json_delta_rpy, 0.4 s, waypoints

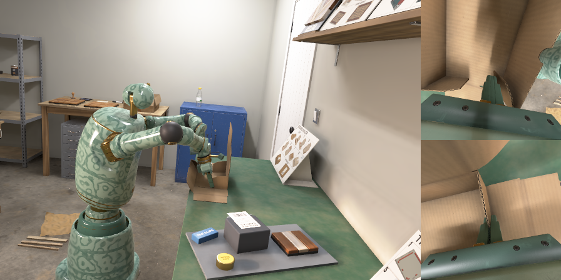R 572 -129 21, 35 -1 -94, -1 -100 1, 2. L 514 65 47, 17 -1 -98, -98 1 -17, 0. Base. Camera 517 -1663 632, 2 97 -24, 100 1 10

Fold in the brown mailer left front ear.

{"right": {"position": {"x": 1.0, "y": -0.9, "z": -3.5}, "rotation": {"roll": -0.5, "pitch": 1.1, "yaw": 0.2}, "grip": 0.00}, "left": {"position": {"x": -6.3, "y": 13.7, "z": 56.6}, "rotation": {"roll": 0.3, "pitch": 2.2, "yaw": 0.1}, "grip": 0.36}}
